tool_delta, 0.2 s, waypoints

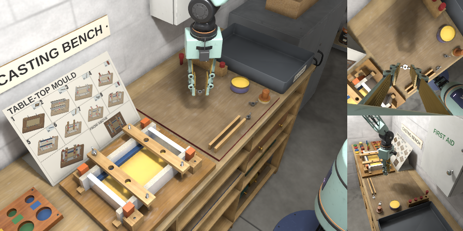R 97 825 993, 1 100 2, 100 -1 4, 37. Camera 996, 0 70 72, 100 0 0

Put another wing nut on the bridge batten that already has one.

R447475492501498513495
